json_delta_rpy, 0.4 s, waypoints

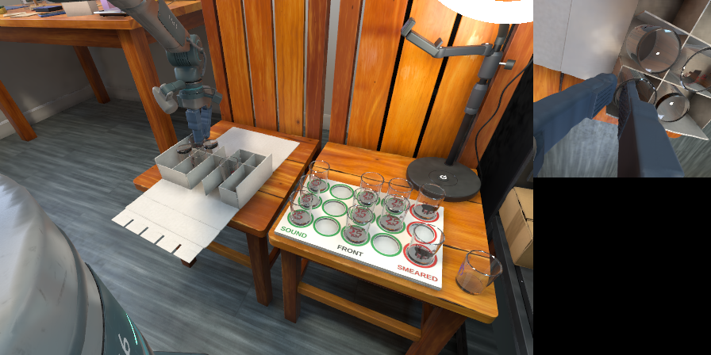R 369 624 479, -7 -6 -100, -79 -61 9, 9. Base. Camera 249 -139 901, 31 72 -62, 90 -44 -7

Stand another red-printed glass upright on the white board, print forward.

{"arm": {"position": {"x": -0.3, "y": 0.3, "z": 36.0}, "rotation": {"roll": 0.0, "pitch": 0.4, "yaw": -0.3}, "grip": 0.07}, "base": {"forward": 0.1, "left": -0.2, "turn_left": 0.0}}
